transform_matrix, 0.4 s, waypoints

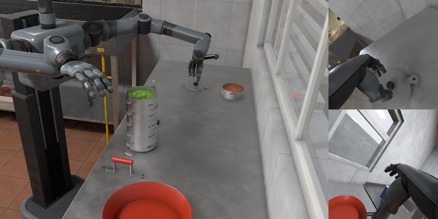R 648 -346 358, 58 -12 -80, 74 -33 59, 96, tips 17 -27 115, 31 120 115, 6 121 116, -19 121 112. L 488 622 63, 0 0 -100, 62 -78 0, 49, tips 17 -14 124, 26 -79 125, 6 -80 125, -16 -80 121. Base. Camera 1217 -935 764, -45 75 -47, 85 53 3
right matrix: 0.335 0.739 0.584 0.648 0.937 -0.328 -0.122 -0.346 0.101 0.588 -0.802 0.358; gripper: 0.096; thumb: 0.017 -0.027 0.115; index: 0.031 0.120 0.115; middle: 0.006 0.121 0.116; ring: -0.019 0.121 0.112
left matrix: 0.783 0.622 -0.002 0.488 0.622 -0.783 -0.002 0.622 -0.002 0.000 -1.000 0.063; gripper: 0.049; thumb: 0.017 -0.014 0.124; index: 0.026 -0.079 0.125; middle: 0.006 -0.080 0.125; ring: -0.016 -0.080 0.121
base: 0.000 0.000 0.000

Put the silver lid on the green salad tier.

right matrix: 0.335 0.739 0.584 0.648 0.937 -0.328 -0.122 -0.346 0.101 0.588 -0.803 0.358; thumb: 0.017 -0.028 0.114; index: 0.031 0.120 0.114; ring: -0.020 0.121 0.112
left matrix: 0.778 0.629 -0.001 0.488 0.629 -0.778 -0.002 0.622 -0.002 0.000 -1.000 0.027; index: 0.027 -0.079 0.125; middle: 0.006 -0.079 0.124
